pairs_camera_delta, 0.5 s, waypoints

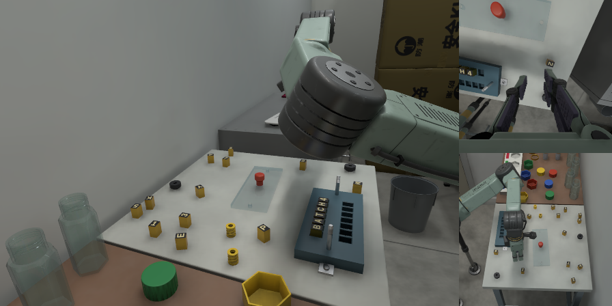R 204 -42 704, 6 93 35, 17 -36 92, 32. Base. Camera 332, -5 -93 -36

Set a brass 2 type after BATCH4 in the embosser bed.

position x=+7 y=+39 z=+52 rotation rx=+1.3 ry=+15.4 rz=+5.8 | base forward=+0 left=+0 turn_left=+0.0
